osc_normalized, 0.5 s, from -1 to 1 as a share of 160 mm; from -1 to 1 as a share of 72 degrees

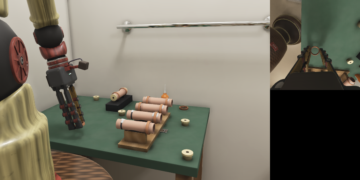R 474 -15 53, -5 -23 -97, 98 -19 0, 36. Camera -233 -183 336, 97 -3 -26, -4 -100 -2

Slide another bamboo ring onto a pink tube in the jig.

[0.134, -0.361, 0.077, -0.541, 0.147, -0.089, 0.60]
